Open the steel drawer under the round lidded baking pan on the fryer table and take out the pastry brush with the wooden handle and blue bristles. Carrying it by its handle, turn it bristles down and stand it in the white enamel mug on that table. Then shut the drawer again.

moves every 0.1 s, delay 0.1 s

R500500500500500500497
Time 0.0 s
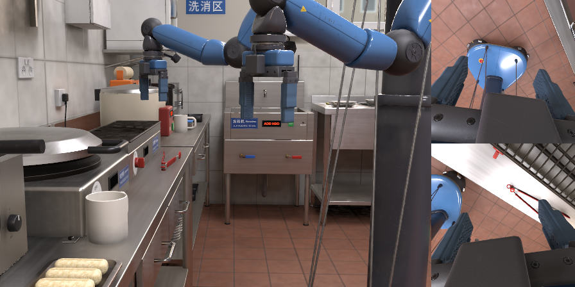C508 R446523654500600500431500572094e517484622 L526523485500600500431500572094e598489509

R504500496500499501500 L499499498
R509499489501498502490 L498499495500499500500
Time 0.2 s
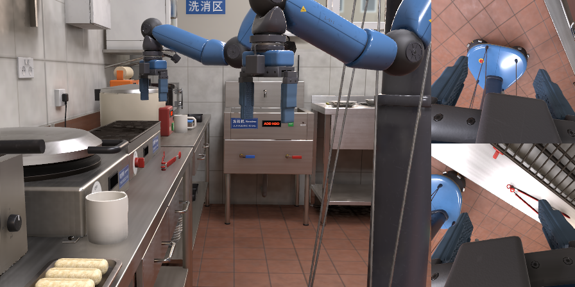C508 R446523654500600500431500572094e517484622 L526523485500600500431500572094e598489509

R516500478502495503500 L497499491500498499500
R522501468502493504488 L495499487501498498500
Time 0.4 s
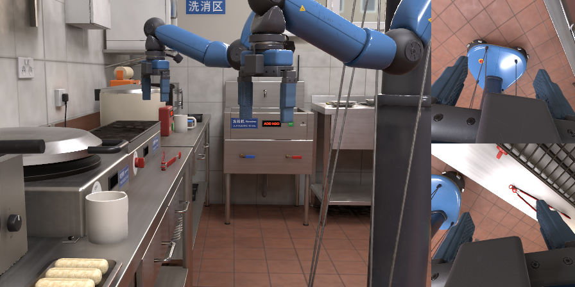C508 R449523651498600501429498571084e520486621 L525523483501600500430500572094e597489509

R527501461502492506500 L494498482501497498500
R530501457503491507493 L493497478501496498500
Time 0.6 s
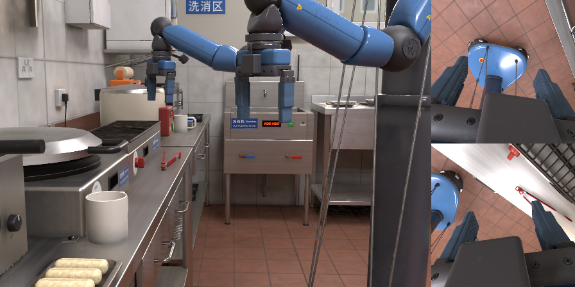C508 R454523643494600502425494566077e526490616 L524523480502600501429501570094e595487507

R530502456503491506500 L492496476501495498500
R529503456503490506492 L492495474501495498500
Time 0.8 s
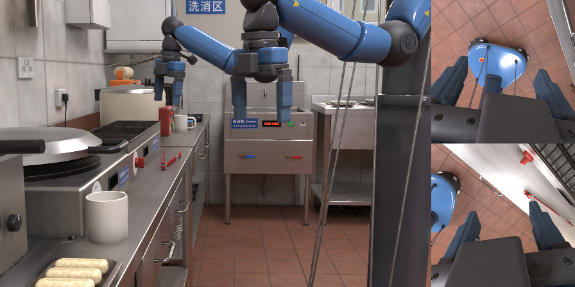C508 R461524633488599504421488560070e536495610 L522522475504600502427502568094e592485505

R527505455503490507500 L492495473501495498500
R526506454502491506493 L493494472501495498500
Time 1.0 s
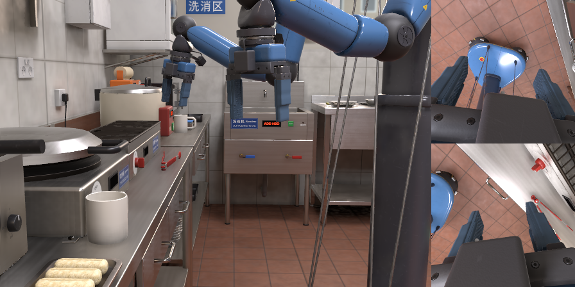C508 R468524623483598506418483554062e547498606 L520521469506600503424502565094e589482501

R525506454502491506500 L495493472501495498500
R524507453503490507494 L497493474501496497500
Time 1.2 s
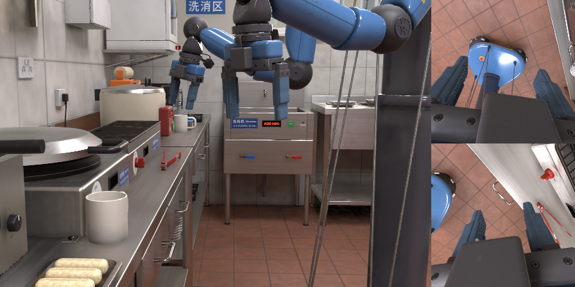C508 R473526613478597506415478548055e557499602 L519520463507600504422503562094e585478497

R522508452503490507500 L499493478500496498500
R520510451502490507494 L499494482500497499500
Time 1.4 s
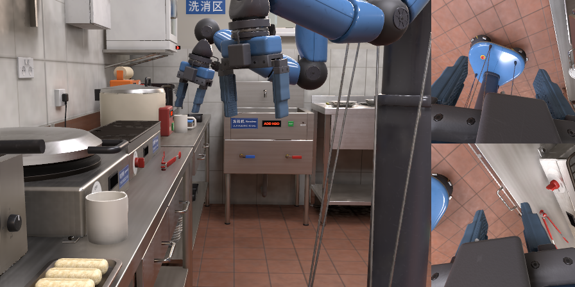C508 R479527603472596507413471540049e568500601 L519518457509599505420504560094e583474493

R517513451502490507500 L499496487500498499500
R514515451503490506496 L500497491500498499500
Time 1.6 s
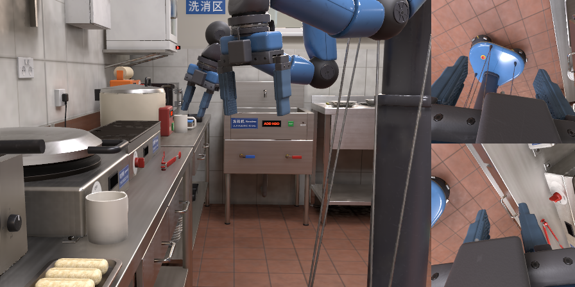C508 R483530592466594507412466533043e576499604 L519517453510599506419505558094e581472490

R509517450502490506500 L500498495
R504520450502491507496 L499499498
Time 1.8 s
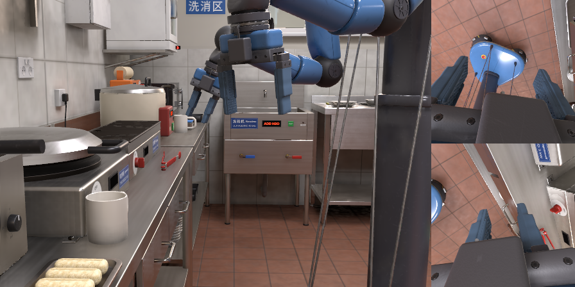C508 R486533581461592507412461525039e580498608 L519517452511599506418505557094e580470489

R501523450502491506500
R500524449502491506497
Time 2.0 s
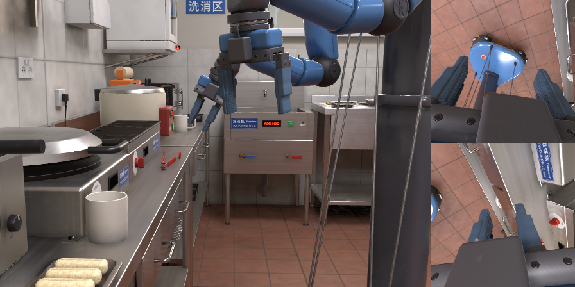C508 R487538570456590506412456519035e579498611 L518517451510599506418505557094e580470489

R499523450502491506500
R499522453502492506500
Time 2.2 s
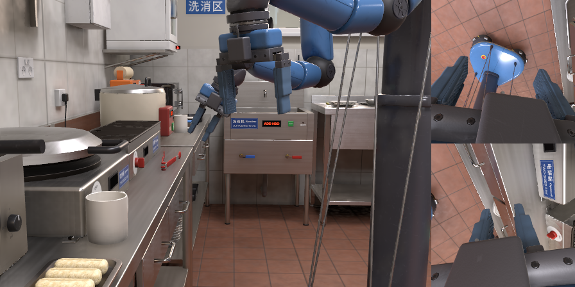C508 R488543559451587504413451512032e575498612 L518517451510599506418505557094e580470489

R499518461502493505500
R499513472501495503500
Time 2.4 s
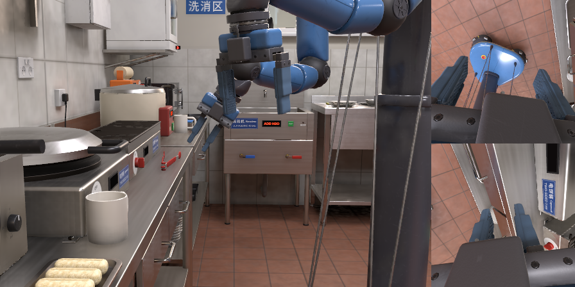C508 R488547550447585503415447506032e571499610 L518517451510599506418505557094e580470489

R499507484500497501500
hold
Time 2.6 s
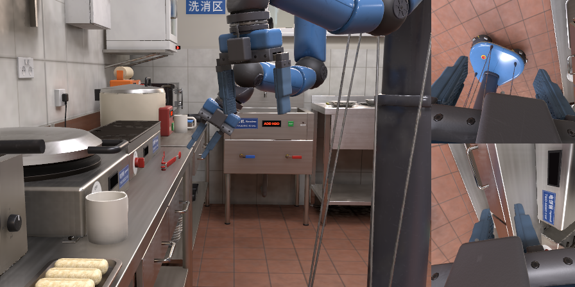C508 R488550544446584502416446503032e568499608 L518517451510599506418505557094e580470489

hold
R500500501500500500500
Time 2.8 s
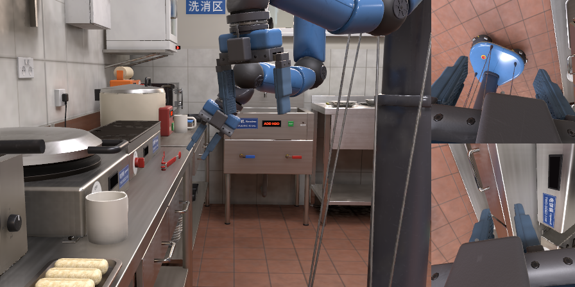C508 R488550544446584501416446502032e568499607 L518517451510599506418505557094e580470489

R500500500
hold
R500503500e500504500 L501504500e500503499
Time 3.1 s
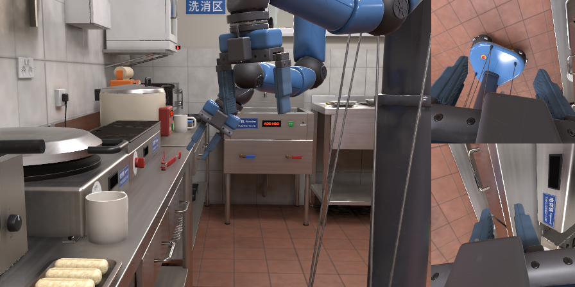C508 R488550544446584501416446502032e568499607 L518517451510599506418505557094e580470489

R500509500e500510500 L501509500e500509499
R500516500e500517500 L500515500e500516499
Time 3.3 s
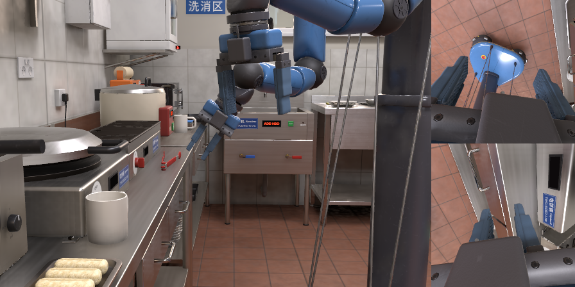C508 R488551544446584501416446502032e568500607 L518517451510599506418505557094e580470489

R500521500e500520500 L500520500e500520499
R500525500e500521500 L500526500e500521500
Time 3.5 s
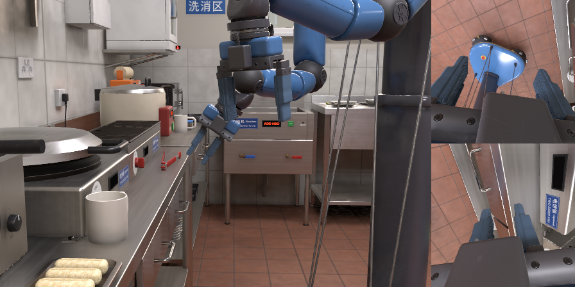C508 R488554544446584501416446502032e568503607 L519521451510599506418505557094e580474489

R500524500e500520500 L500525500e500520500
R500521500e500520500 L500521500e500519500
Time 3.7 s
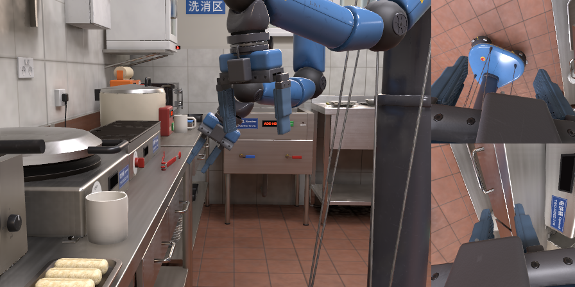C508 R488560544446584501416446502032e568508607 L518527451510599506418505557094e580478489

R500519500e500520500 L500519500e500519500
R500518500e500520500 L500518501e500520500
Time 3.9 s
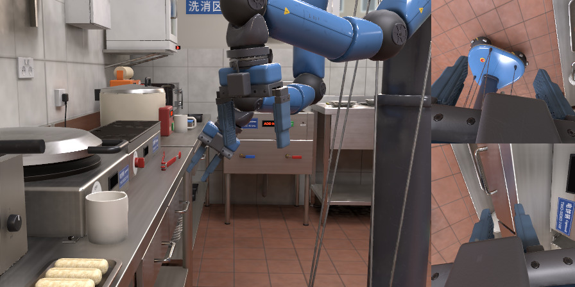C508 R488566544446584501416446502032e568514607 L518533451511599506418505557094e580485489

R500518500e500520500 L500518501e500520500
R500519500e500520501 L500519500e500520499
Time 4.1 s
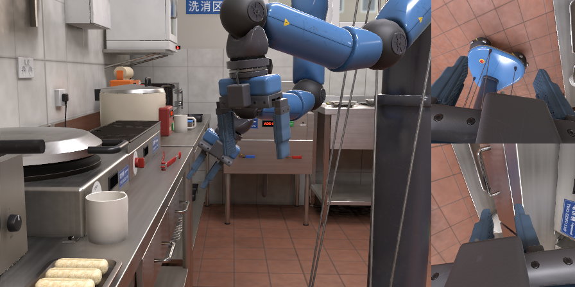C508 R488569544446584501416446502032e568517607 L518536451511599506418505557094e580487489

R500520500e500520501 L501520500e500520499
R500520500e500520501 L501519500e500519499
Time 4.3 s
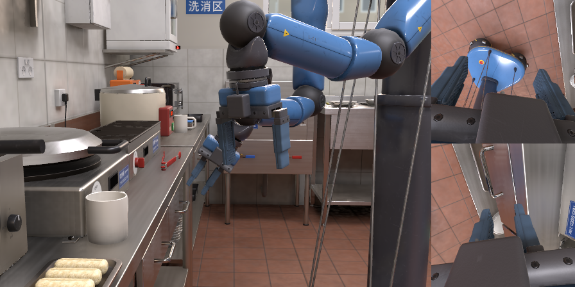C508 R488574544446584501416446502032e568521607 L518540451510599506418505557094e580492489

R500518500e500519501 L500518500e500519499
R501518500e500520501 L500519500e499519499
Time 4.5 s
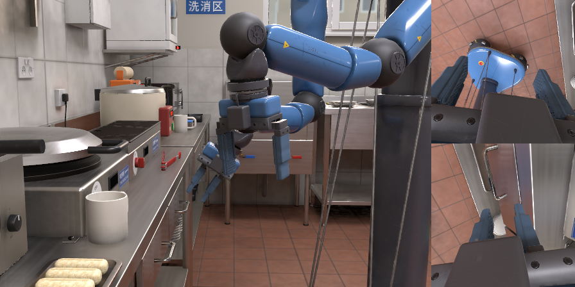C508 R487578544446584501416446502032e568525607 L518545451511599506418505557094e580496489

R501519500e500520501 L500519500e500520499
R500520501e500520500 L500520500e500520500
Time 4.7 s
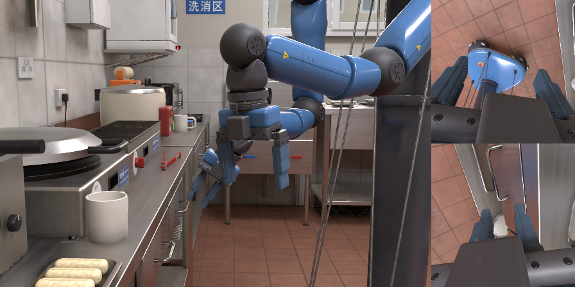C508 R488582544446584501416446502032e568530607 L518549451511599506418505557094e580500489

R500517500e500520500 L500517500e500519499
R500512500e500519500 L500512500e499518499
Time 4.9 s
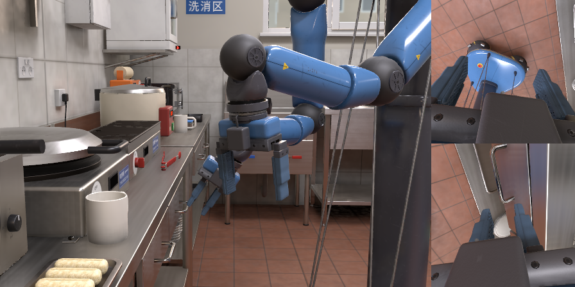C508 R488587544446584501416446502032e568534607 L518553451510599506418505557094e580505489

R500506500e500512500 L500505500e499511499
hold
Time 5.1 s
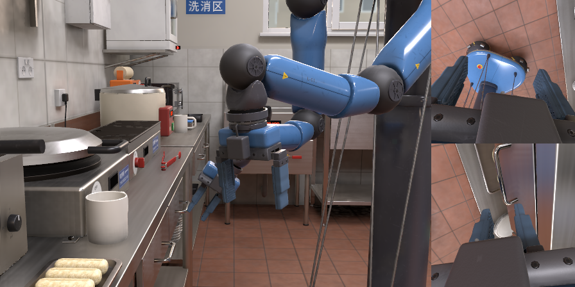C508 R488590544446584501416446502032e568539607 L518556451511599506418505557094e580509489

hold
hold
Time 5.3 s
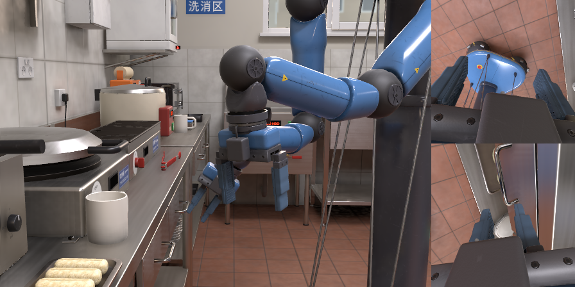C508 R487590544446584501416446502032e568540607 L518557451510599506418505557094e580510489

hold
R496506499
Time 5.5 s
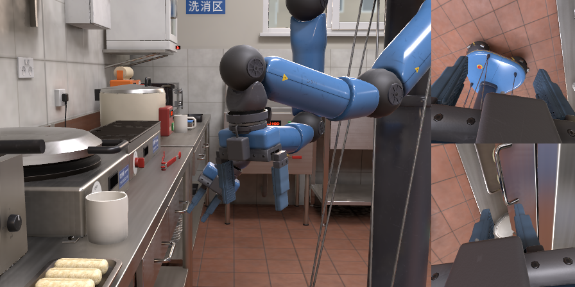C508 R488590544446584501416446502032e568539607 L518556451510599506418505557094e580510489

R491513497500500500497
R485522495
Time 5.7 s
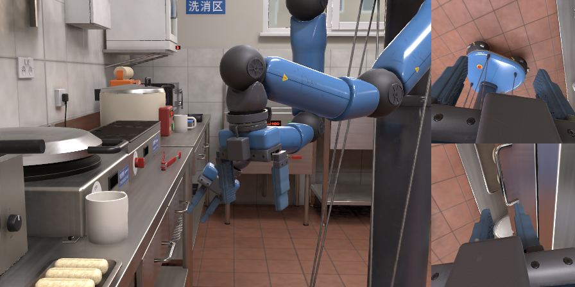C508 R487591544446584501416446502032e567540606 L518557451510599506418505557094e580510489

R481529494
R479532494
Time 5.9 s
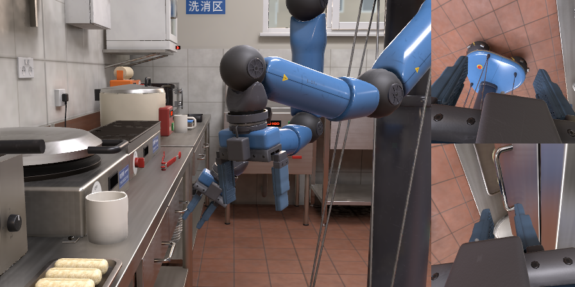C508 R484596543446584502416446502029e566540604 L518557451510599506418505557094e580510489

R480532494
R482529497
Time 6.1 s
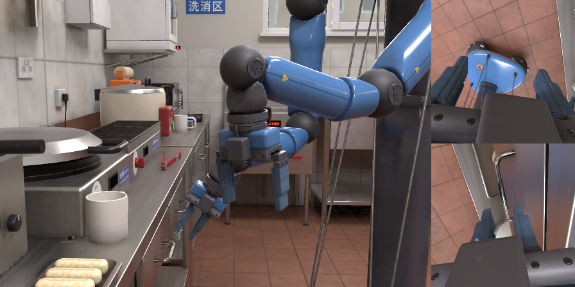C508 R479603541446584502416446502029e562540600 L518557451510599506418505557094e580510489

R485524499
R488519500
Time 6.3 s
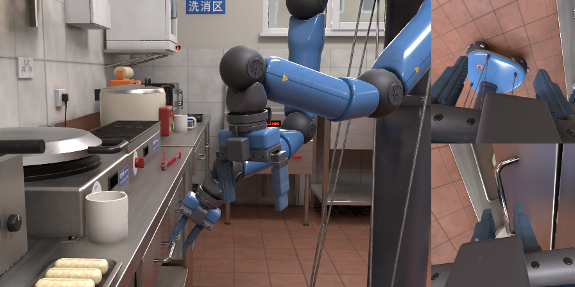C508 R475610540446584502416446502029e559539596 L518557451510599506418505557094e580510489

R491513500
R495507501
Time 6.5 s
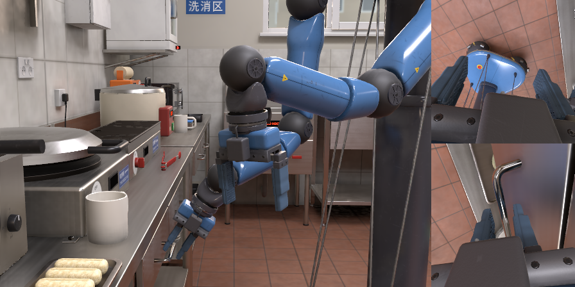C508 R472614540446584502416446502029e556539594 L518557451510599506418505557094e580510489

hold
R501500500500499500500
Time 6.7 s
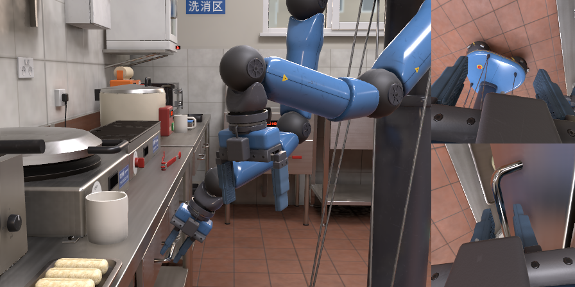C508 R471616540446584501416446502029e555539593 L518557451510599506418505557094e580510489

R501500500500499500471
R500500500
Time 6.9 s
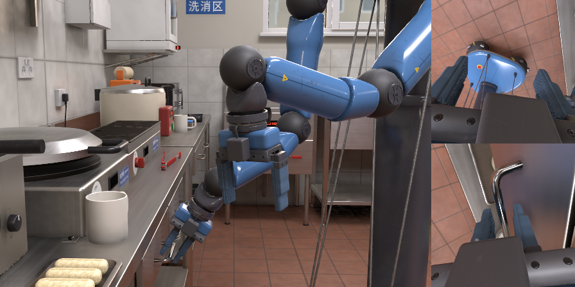C508 R471616540446584501416446502029e555539593 L518557451510599506418505557094e580510489

hold
hold
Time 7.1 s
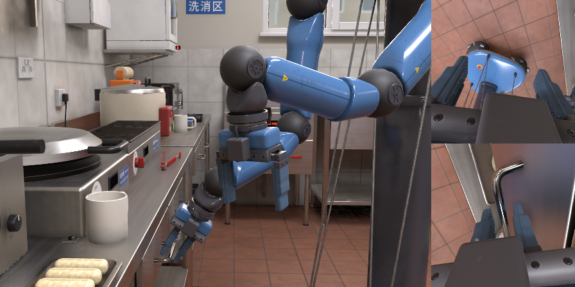C508 R471616540446584501416446501029e555539593 L518557451510599506418505557094e580510489

R500500500
hold
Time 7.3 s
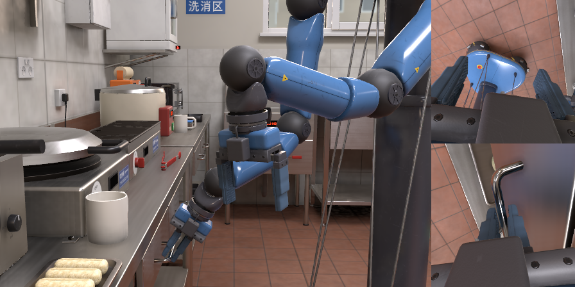C508 R470616540446584501416446501011e555539593 L518557451510599506418505557094e580510489

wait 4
R504501500
R510501500
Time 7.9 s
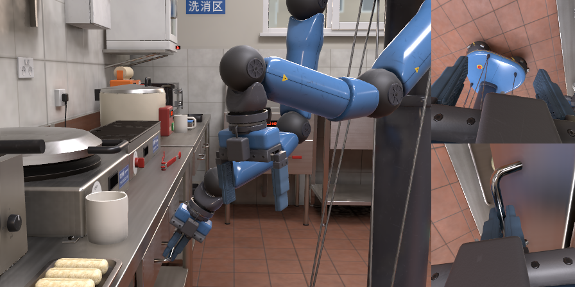C508 R470616540445584501416445501010e555539593 L518557451510599506418505557094e580510489

R521501499
R532501499
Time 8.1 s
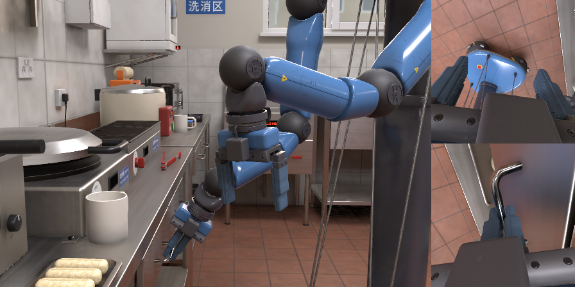C508 R471616540445584501416445501010e556539593 L518557451511599506418505557094e580510489

R541501499499501497500
R549501498499501494500 L502499500
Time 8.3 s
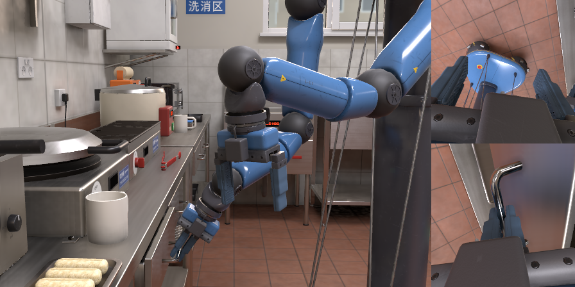C508 R477616540445584501416445501010e559539596 L518557451511599506418505557094e580510489

R554501498499500492500
R555501498499500492500
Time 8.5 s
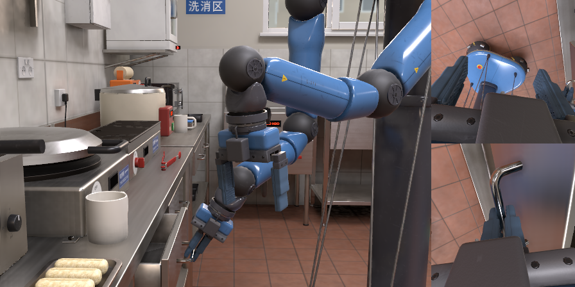C508 R487616540448585501415448501010e562540600 L518557451511599506418505557094e580510489

R556502498499500491500
R557502497499500490500
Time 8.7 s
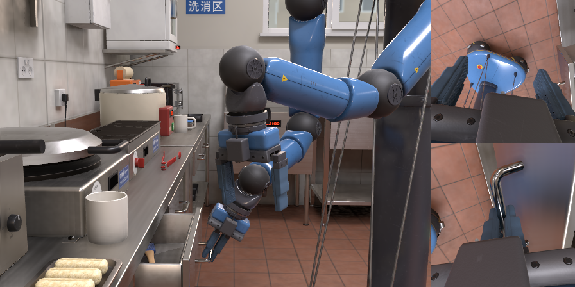C508 R498616540452588501412452501010e565540604 L518557451511599506418505557094e580510489

R557502497499501490500 L502500500
R557502498499501490500
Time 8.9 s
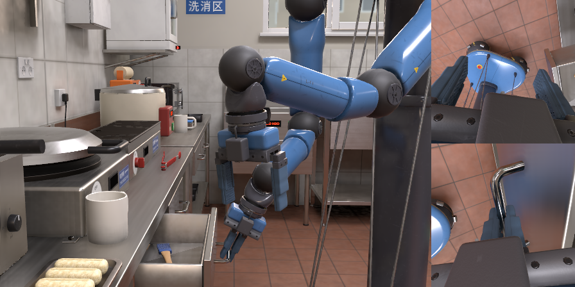C508 R510616539457590501410457501010e567539608 L518557451511599506418505557094e580510489

R556502498499500491500
R555502498498500491500
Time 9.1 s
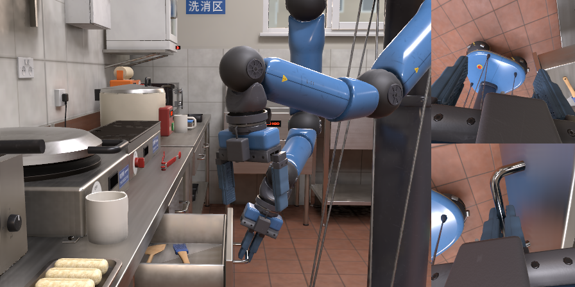C508 R521616539463593501407463501010e567539611 L518557451511599506418505557094e580510489

R552502498499501491500
R545502498499501492500
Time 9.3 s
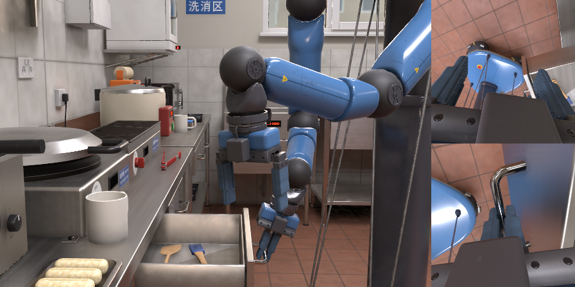C508 R533616539468595501405467501010e566539614 L518557451511599506418505557094e580510489

R535502498499501493500
R526502499499501494500
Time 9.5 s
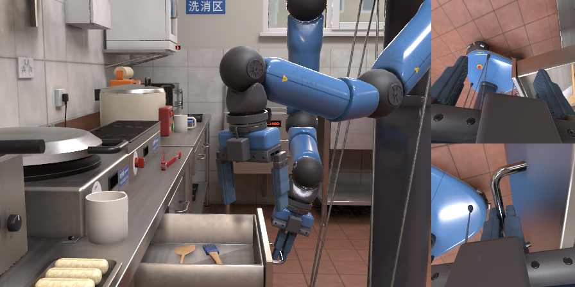C508 R542616539472596501404472501010e565539615 L518557451511599506418505557094e580510489

R517502499
R509502500
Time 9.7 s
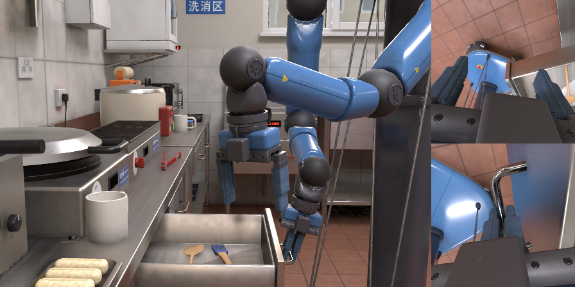C508 R547616539475597501403475501010e564539615 L518557451511599506418505557094e580510489

hold
hold
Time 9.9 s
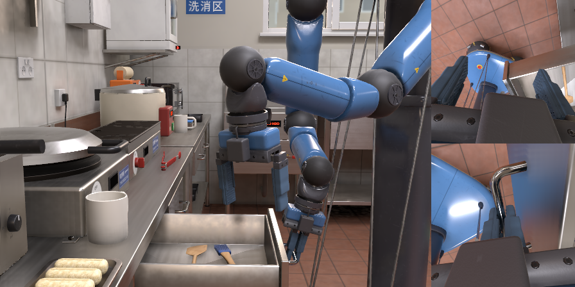C508 R548616538476597501403476501010e564539615 L518557451511599506418505557094e580510489

R501500500500500500500
hold
L500499500
L500499500
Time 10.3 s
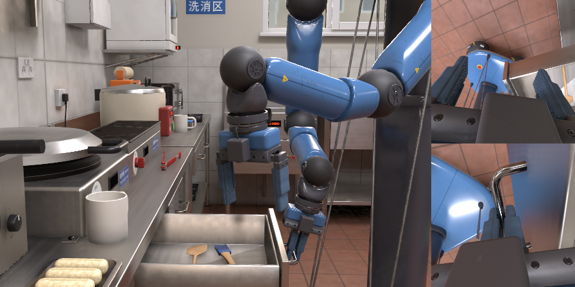C508 R548616538476597501403476501010e564539615 L519557451511599506418505557094e580510489

R500500500
hold
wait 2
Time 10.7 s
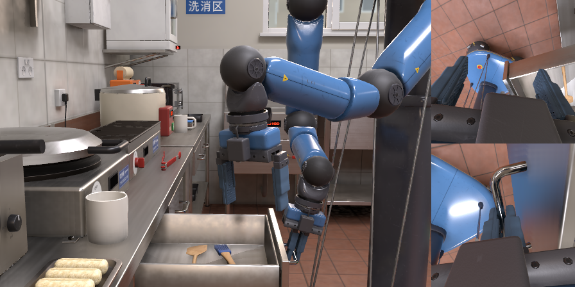C508 R548616538476597501403476501010e564539615 L519557451510599506418505557094e580510489

R500500500500500500513
hold
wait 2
